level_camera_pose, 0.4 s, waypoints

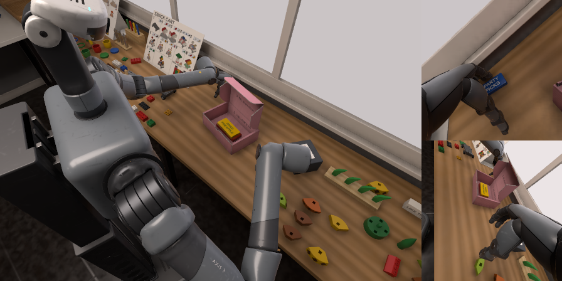R 197 725 443, 1 100 -7, -4 7 100, 67, tips 17 5 124, 27 88 125, 6 89 125, -16 89 121. L 75 869 1027, 6 100 -1, -79 4 -61, 96, tips 17 18 119, 29 -108 123, 6 -112 122, -18 -111 118. Base. Camera 1710, 0 79 62, 100 0 0
R549681361501600493496507600067t500500500i500500500m500500500r500500500 L519717507506600499421504439096t500500500i500500500m500500500r500500500 B500500500

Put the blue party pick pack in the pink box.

R549681361501600493496507600068m500501500 L523725510506600499421504439096i500497498
